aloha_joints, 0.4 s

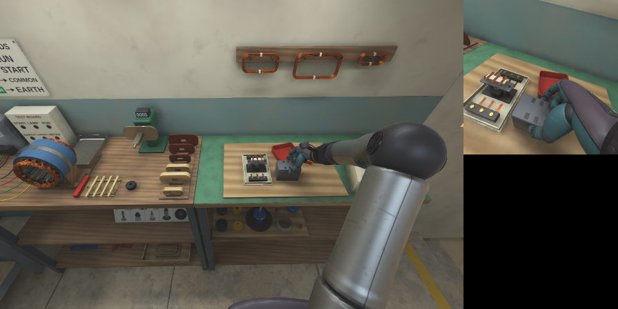R joints 26 46 10 87 -123 -33 119, 650 -52 81, -3 44 -90, 100 7 0, 33, tips 15 13 124, 14 78 125, 6 45 63, -10 43 56, -22 42 51. Torso joints 660. Camera 25 157 730, 72 4 -69, 6 -100 0
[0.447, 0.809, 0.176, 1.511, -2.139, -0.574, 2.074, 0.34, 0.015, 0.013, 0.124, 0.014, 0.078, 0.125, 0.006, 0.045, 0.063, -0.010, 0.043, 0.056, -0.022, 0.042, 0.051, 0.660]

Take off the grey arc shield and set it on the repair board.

[0.449, 0.816, 0.178, 1.510, -2.134, -0.569, 2.064, 0.19, 0.015, 0.036, 0.120, 0.018, 0.055, 0.120, 0.006, 0.045, 0.063, -0.010, 0.042, 0.056, -0.022, 0.042, 0.050, 0.660]
